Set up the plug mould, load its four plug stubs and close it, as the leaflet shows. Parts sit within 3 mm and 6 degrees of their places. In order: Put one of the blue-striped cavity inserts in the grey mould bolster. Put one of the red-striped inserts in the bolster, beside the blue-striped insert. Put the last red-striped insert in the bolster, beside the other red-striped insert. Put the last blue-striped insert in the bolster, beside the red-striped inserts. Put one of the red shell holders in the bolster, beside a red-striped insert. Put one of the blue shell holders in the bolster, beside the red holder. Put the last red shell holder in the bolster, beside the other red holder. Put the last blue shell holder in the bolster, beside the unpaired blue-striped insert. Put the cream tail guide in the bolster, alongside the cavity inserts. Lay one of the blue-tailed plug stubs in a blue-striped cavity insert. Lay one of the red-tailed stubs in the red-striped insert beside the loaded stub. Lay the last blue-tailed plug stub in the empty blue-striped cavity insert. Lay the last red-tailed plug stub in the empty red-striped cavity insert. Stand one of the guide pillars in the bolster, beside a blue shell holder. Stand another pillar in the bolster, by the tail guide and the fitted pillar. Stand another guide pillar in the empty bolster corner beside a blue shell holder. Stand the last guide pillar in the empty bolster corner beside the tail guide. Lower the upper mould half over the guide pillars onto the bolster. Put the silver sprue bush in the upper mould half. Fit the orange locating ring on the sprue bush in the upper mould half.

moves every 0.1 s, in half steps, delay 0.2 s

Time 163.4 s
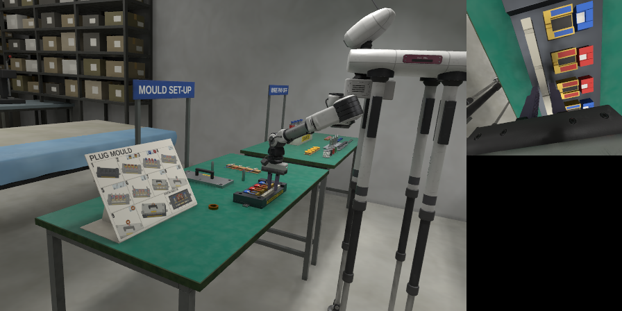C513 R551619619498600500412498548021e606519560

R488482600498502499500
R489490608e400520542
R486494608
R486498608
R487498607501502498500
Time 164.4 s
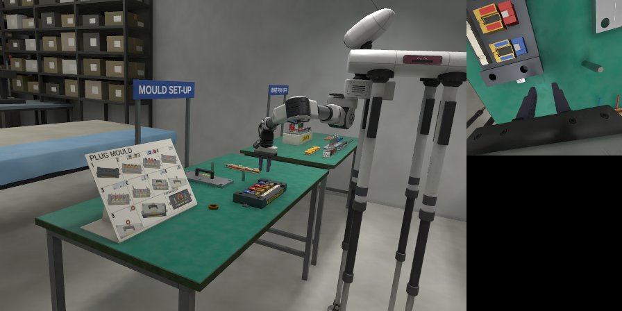C513 R545612668499600500413500549030e563524585

R487498607
R486498608500502500500
R487500607e458522596
R487502607
R488506605502502501500
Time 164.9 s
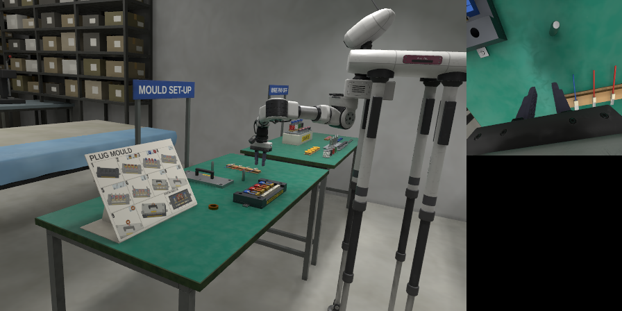C513 R541611696500600499414500550030e546528611

R490514594
R491522576
R493526547500500500500
R496528521
R500520504
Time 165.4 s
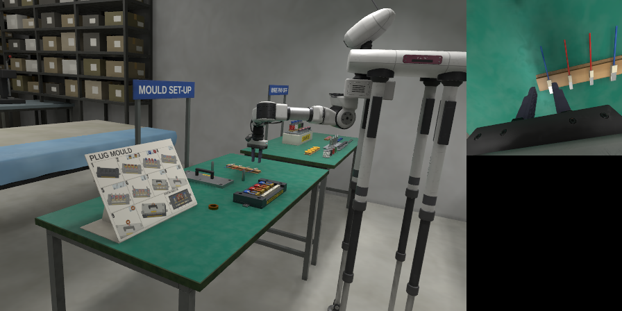C513 R538614722500600499414500551030e539534635

hold
hold
hold
R498516496
R498532496
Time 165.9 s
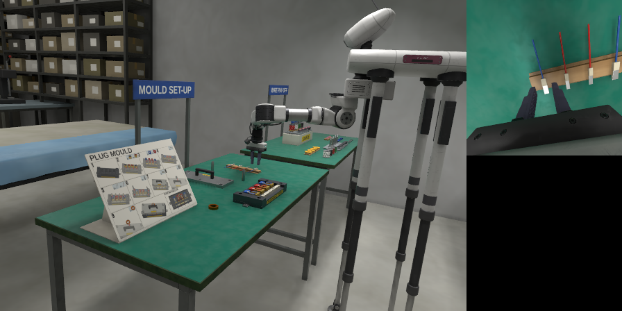C513 R537618724500600499414500551030e539536638

R498538496503500499500
R501530498
R501518498
hold
hold
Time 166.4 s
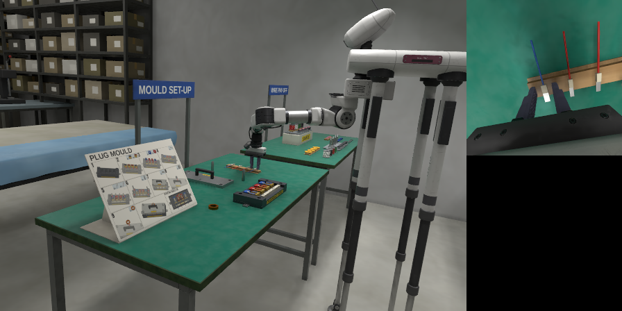C513 R537625723500600501414500551030e539540637

R500500500500498500470
hold
hold
hold
hold
hold
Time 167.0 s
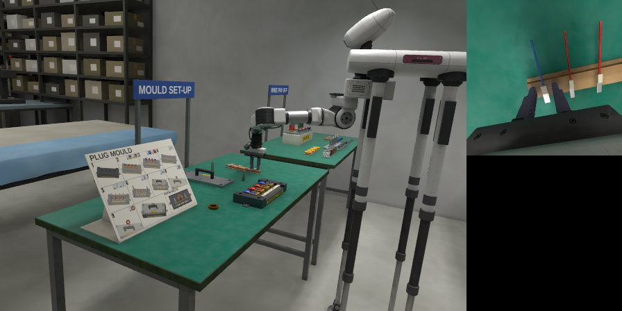C513 R537625723500600501414500551030e539540637

hold
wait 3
R498480499500498500500
R500460493500494500500
R498448473500484500500
R495450446498474499500
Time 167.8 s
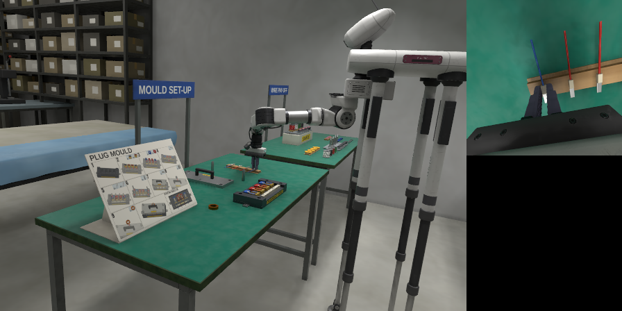C513 R537624723500600501414500550011e539539637

R493458423500466500500
R493472407500464500500
R491482399500464500500
R491490399498462499500
R491494399498462499500e539492409
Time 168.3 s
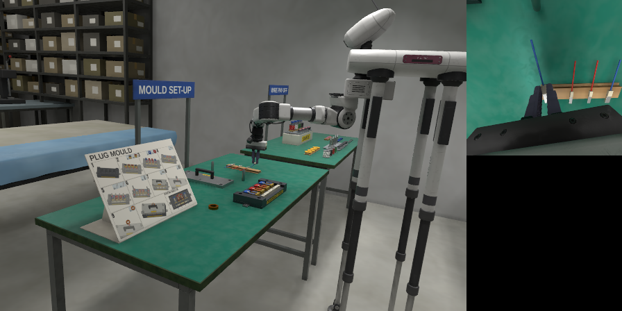C513 R536613709499600501404499529011e542531621

R492496397500464500500
R492496397500464500500
R492496397500462500500
R491496399498462499500
R490496398498462499500
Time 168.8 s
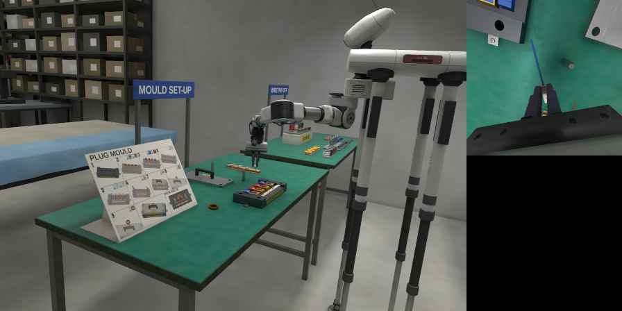C513 R534611682499600501400499496011e553528597

R491496396500464500500
R492498397500464500500
R491496399500464500500
R491496399500462500500
R492496397500462500500e570498454
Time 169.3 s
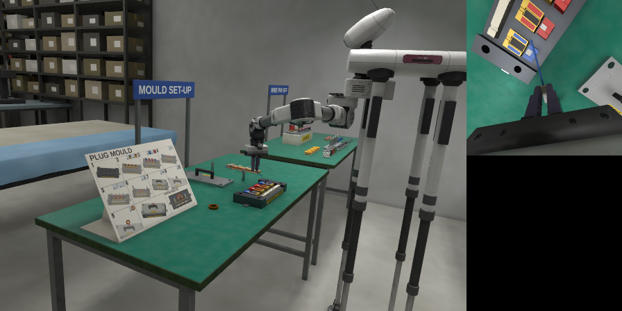C513 R532610655499600501407500463011e570525578

R492496397498462499500
R490496398498464499500
R491498396499464502500
R492502397499462502500
R493506400500464500500
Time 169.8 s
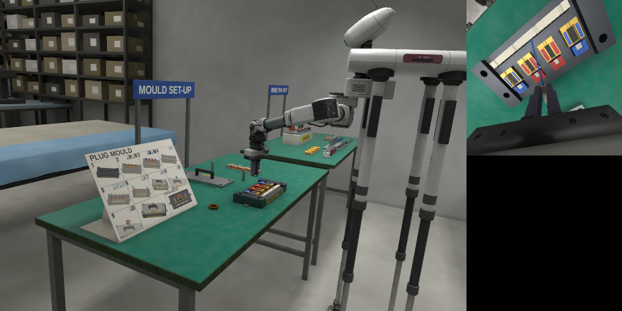C513 R530609628500600500425500434011e589523566

R493514411500468500500
R492522428500472500500
R495528457498480499500
R499528483
R499520497
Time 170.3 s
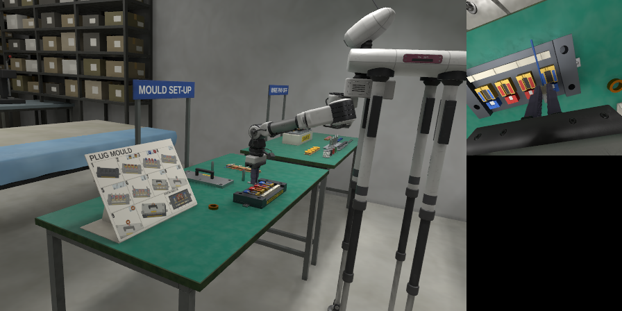C513 R529611604499600500448500415011e602523560

hold
hold
hold
R502506501
R503512499502498501500
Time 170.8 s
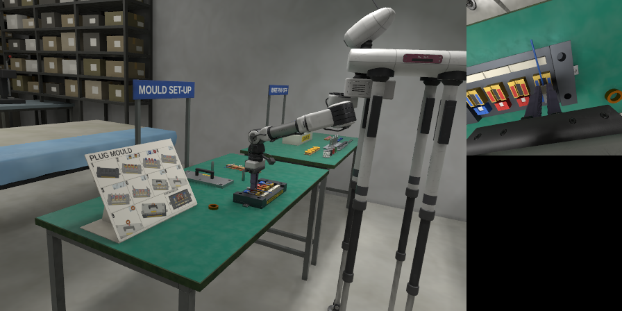C513 R529615602499600500451499413011e601525560

R503516499
R500514500
R500514500
R500512500
hold
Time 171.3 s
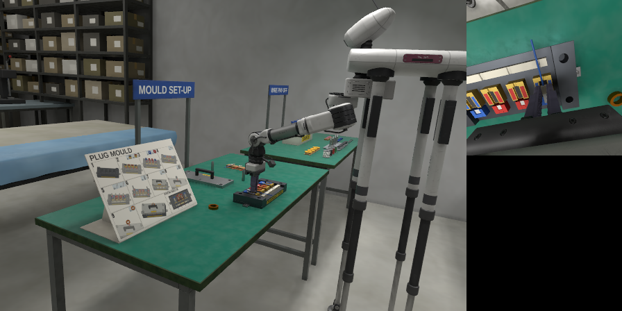C513 R529618602499600500452500412011e602527560

hold
R500500500
hold
R500500500500500500510
R500500500500500500508
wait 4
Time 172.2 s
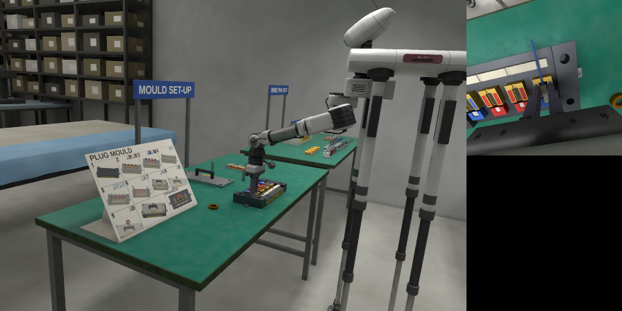C513 R529620602499600500452500412015e601528560

hold
hold
R499482502500502500500
R500462507500506500507
R501452533500516500500
R499456563500526500500
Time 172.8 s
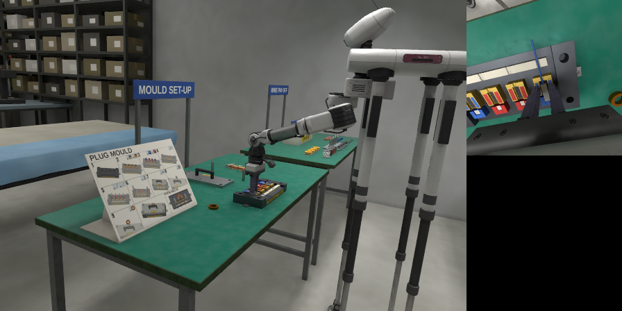C513 R529617602499600500451500413019e602527560

R497468590500534500500e456488518
R499480602500536500500e443500524
R500492608500538500500
R497496608500538500500
R499498609500538500500
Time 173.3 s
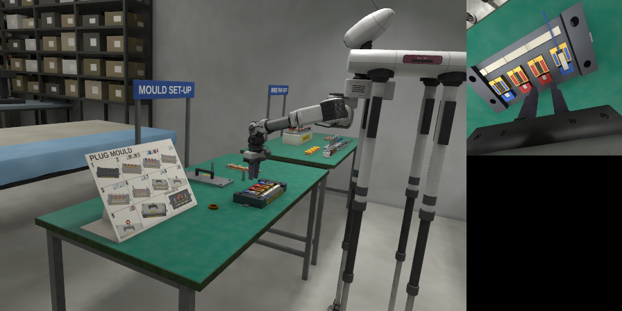C513 R528609622499600500430499428026e594523563

R499500609500536500500
R500500608500536500500
R499500609500538500500
R499500609500538500500
R499500609500538500500
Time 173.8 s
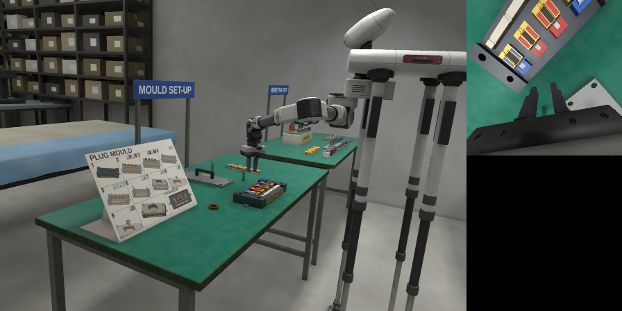C513 R528609647499600500412499452026e574524575

R498500607500538500500
R498498607501538498500
R499500609501536498500
R499500609500536500500
R497500608500538500500e451516592
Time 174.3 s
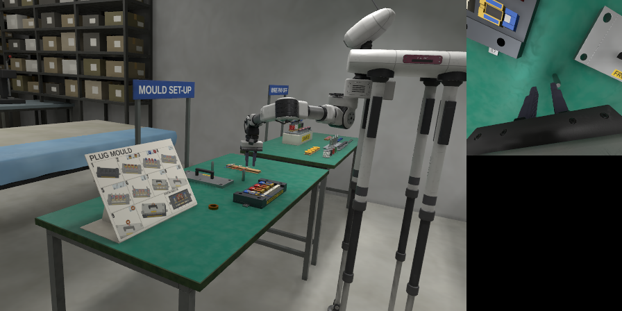C513 R527608678500600500401500488026e556526594

R498500607502538501500e458518592
R500500608502538501500e464518595
R500502608500536500500
R497508608500536500500
R498514604500536500500
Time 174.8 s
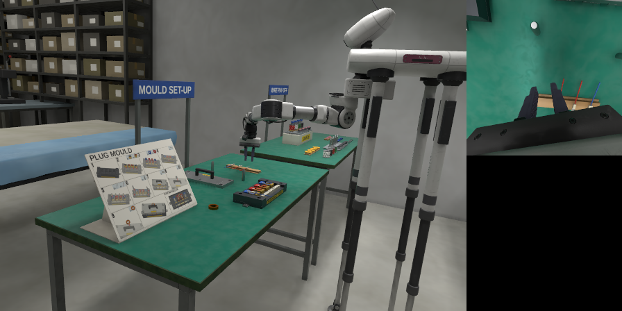C513 R527608707500600500403500522026e543530618

R499524591502534501500
R500532573501530503500
R500538542501520503500
R499534518500510500500
R499520502
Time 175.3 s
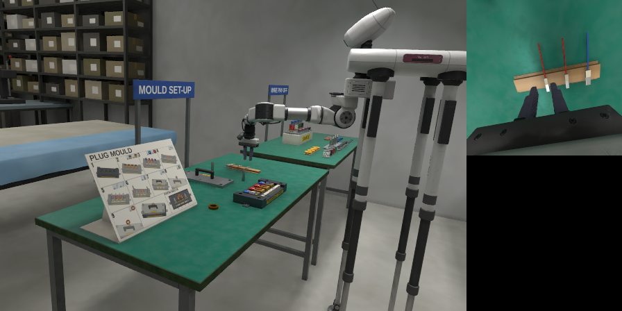C513 R526613729500600500412500548026e539535642

R500506500
hold
hold
R499518497
R499534495502498501500
R499538495
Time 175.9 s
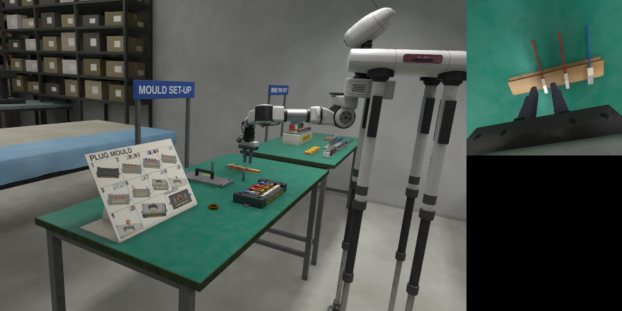C513 R526618731500600500414500552026e539537645

R499530497
R500518500
hold
hold
R500500500500500500474
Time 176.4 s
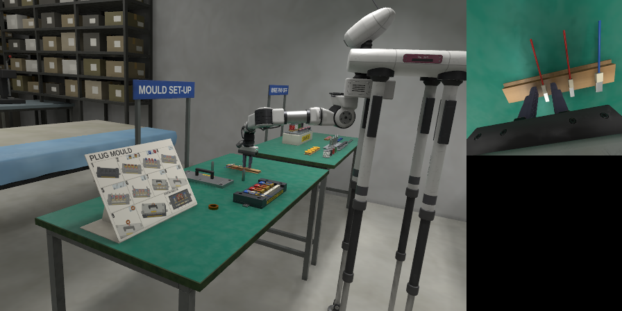C513 R526625730500600500414499551026e539541645

hold
hold
hold
hold
hold
hold
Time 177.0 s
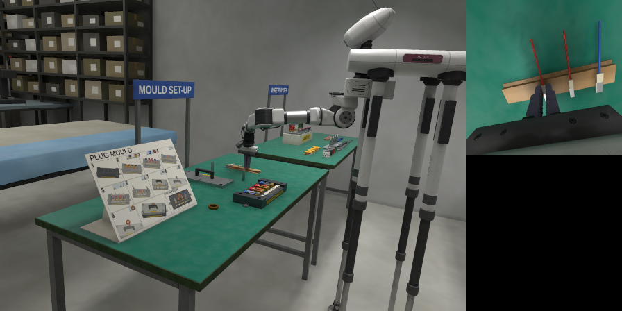C513 R526625730500600500414499551007e539541645

hold
R501480498500498500500
R500460496500492500500
R501442479500482500500
R503438460500474500500
R504446435500468500500
R506460417501464498500
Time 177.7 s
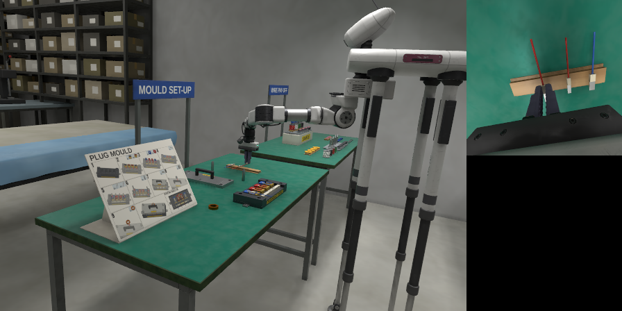C513 R526617728499600501410499543007e539537642

R506476405499462497500
R506486401498462499500
R507494399498464499500
R507498399500464500500e535496404
R507500399500462500500e540498407
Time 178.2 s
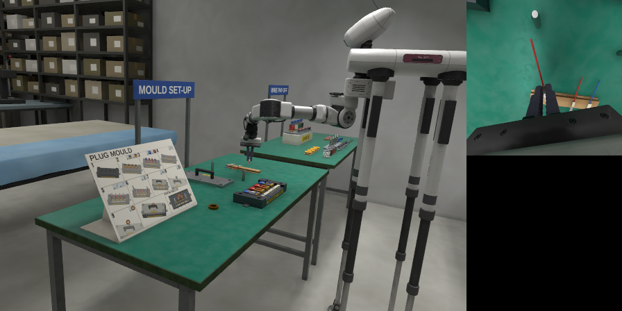C513 R528609705499600500401499512007e542530621

R508500402498462499500e543492414
R506498401498464499500
R507500399500464500500
R507500399500462500500
R506500401500462500500
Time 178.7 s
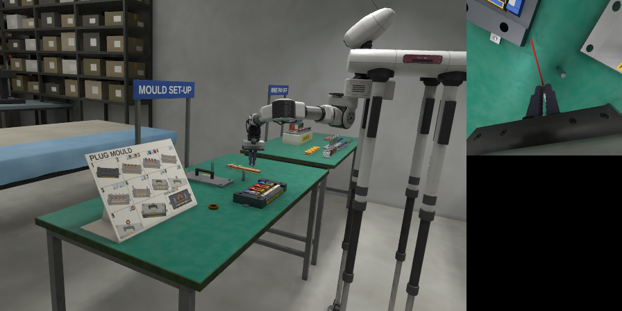C513 R530609679499600500402499479007e553527597

R506498401498462499500
R507498399498464499500
R507500399500464500500
R506500401500464500500
R506500401500462500500
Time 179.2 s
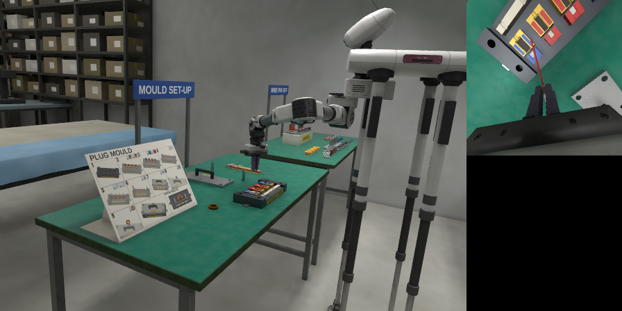C513 R532608653499600500415499448007e570524578

R507502399498462499500
R507504399498462499500
R507508404500464500500
R505516414500468500500e565512469
R506524429500472500500e547516480
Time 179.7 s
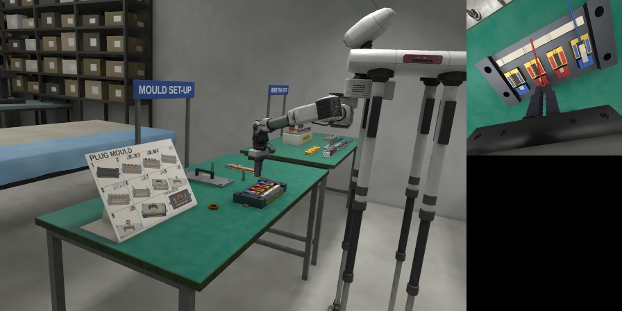C513 R534609627500600500437499422007e590521565

R503530457500482500500
R500530484500490500500
R499520497
hold
hold
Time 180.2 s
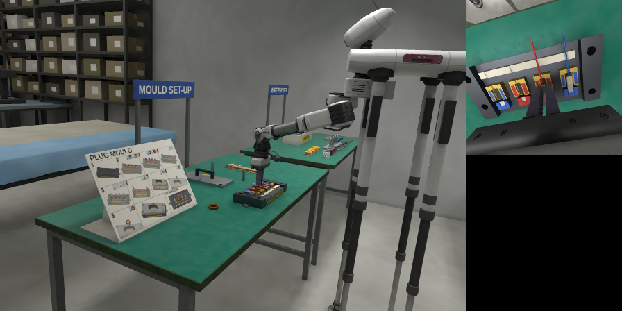C513 R536615614500600500452500412007e601525560

hold
R500506504
R500514504
R498516503
R499514502
R500512500500502500500
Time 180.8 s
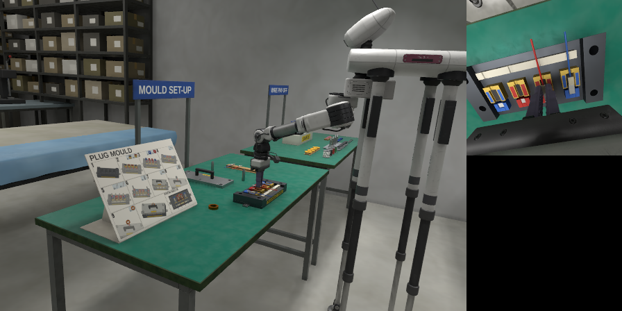C513 R535617615500600500452500412007e600526561

R500512500
hold
hold
hold
R500500500500500500510
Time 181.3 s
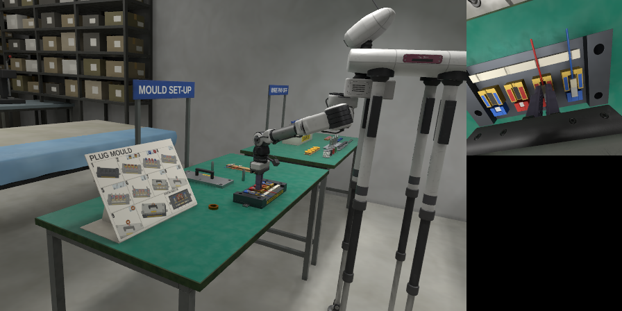C513 R535620615500600500451500413007e599528561

R500500500500500500508
hold
hold
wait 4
R502482501500502500500
R499462509500506500515
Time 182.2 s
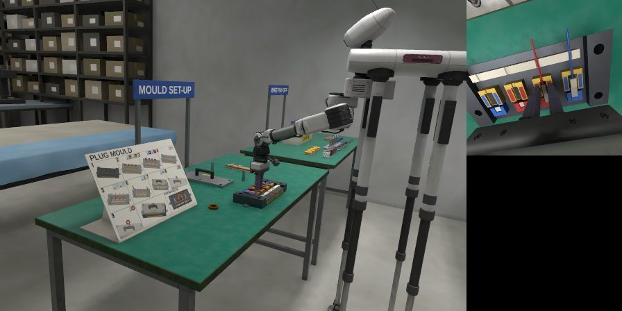C513 R535620615500600500451500413015e599528561

R491452534500516500500
R485456563500526500500
R479468588498534499500
R477480603500536500500
R476490609500538500500
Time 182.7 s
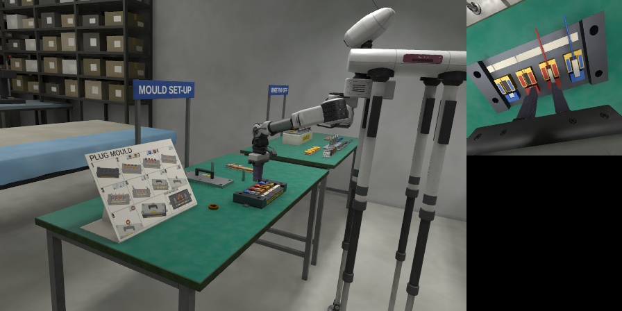C513 R533610624500600500440500420030e595523563

R474496608500538500500
R473500610500538500500
R475500611500536500500
R476500609500536500500
R477500608500538500500e427518578
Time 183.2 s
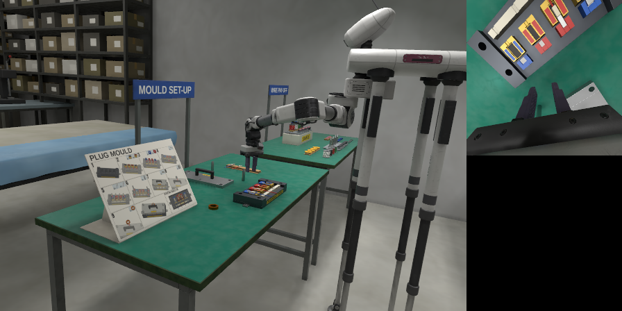C513 R526609652500600499417499445030e572524576

R474500608502538501500e433520579
R474500608502536501500e437518588
R474498608500536500500
R476500609500538500500
R476498609500538500500
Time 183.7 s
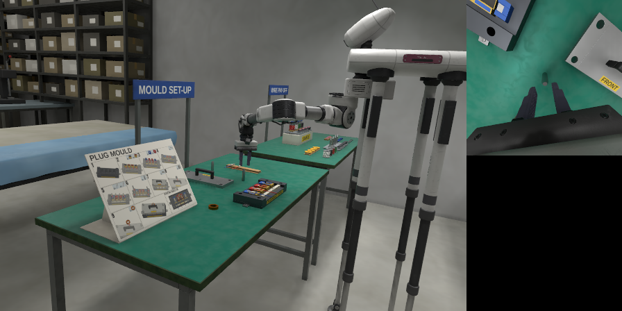C513 R519609680500600499403500475030e553527597

R476502609500538500500
R474500608502536501500
R474500608502536501500
R474500608502538501500
R476502609500538500500
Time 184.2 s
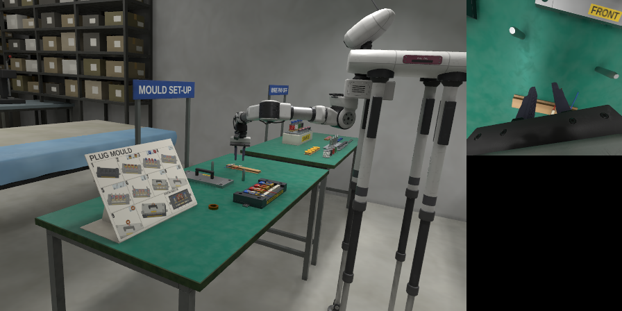C513 R512608708500600499400500508030e542531623

R474508608500536500500
R474514604502536501500
R477524591502534501500
R481534573501528503500
R489538545499518502500
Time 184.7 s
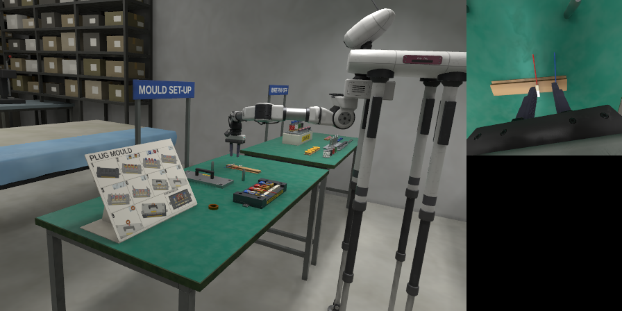C513 R506610736501600500409501541030e539536652

R494536517500510500500
R497522501502504501500
R499508497
hold
hold
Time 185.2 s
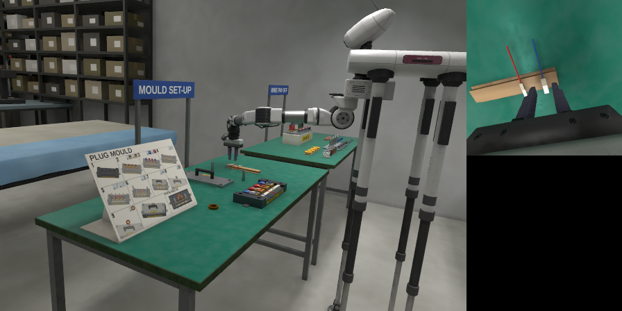C513 R504618744500600499414500552030e541541665

R498516499
R496532495
R498538496500498500500
R499530497
R501516498
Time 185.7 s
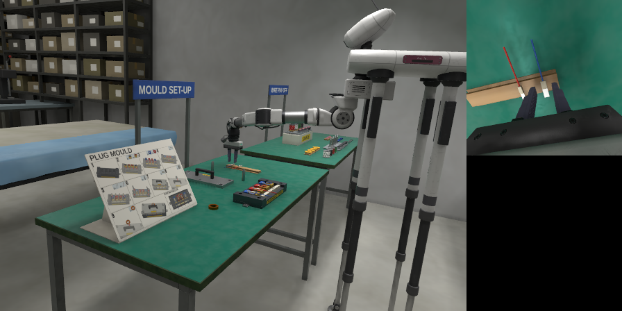C513 R503622744500600500414500552030e541543665

R498506499
hold
R500500500500500500470
hold
hold
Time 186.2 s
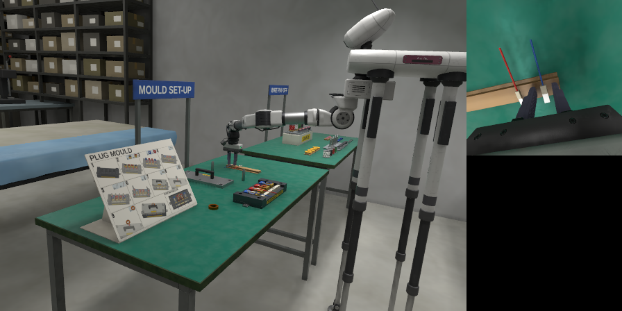C513 R503625743500600500414500551030e541545665

hold
hold
hold
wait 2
R500482500500498500500
R500462496500492500500
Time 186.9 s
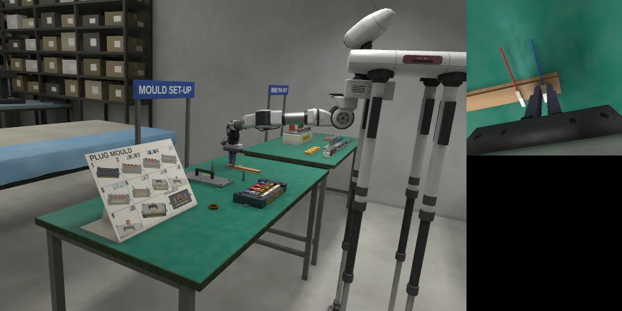C513 R503625743500600500414500551011e541545665

R507444481500482500500
R516440463501474498500
R525446443501468498500
R532460424501464498500
R537476412498462499500
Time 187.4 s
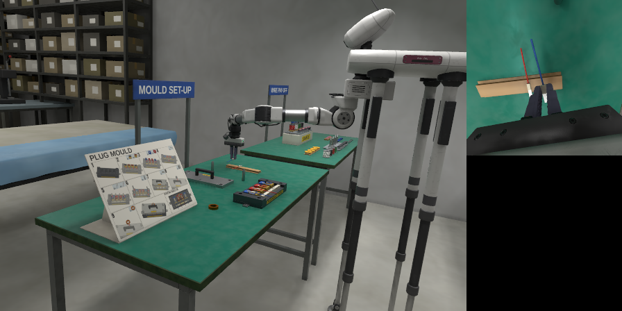C513 R505614738500600500408500538011e540539658

R538486411498462499500
R538494411498462499500
R539498409500462500500
R539500409501464498500e519494404
R539500409499464497500
